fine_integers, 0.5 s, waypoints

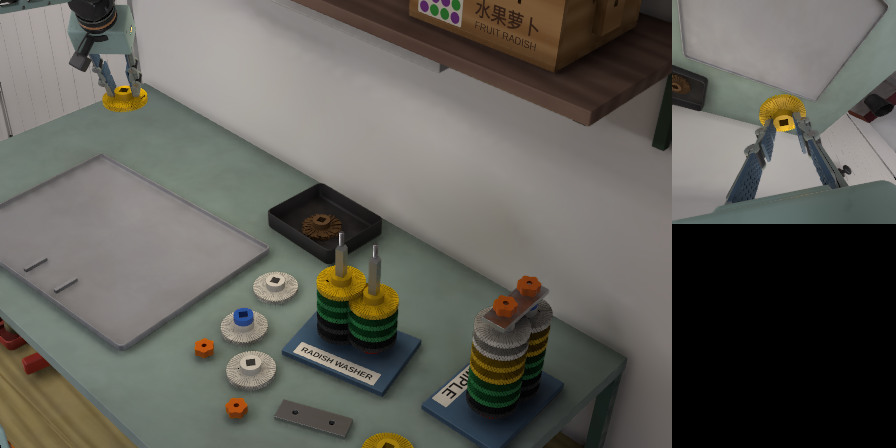R 632 406 307, 32 30 -90, -68 73 0, 32. Base. Camera -165 -939 1116, 57 57 -59, 71 -70 0
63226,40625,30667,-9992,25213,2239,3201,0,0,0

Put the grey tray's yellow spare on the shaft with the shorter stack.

62844,20840,30792,-8071,25875,1738,0,4,-9,-3
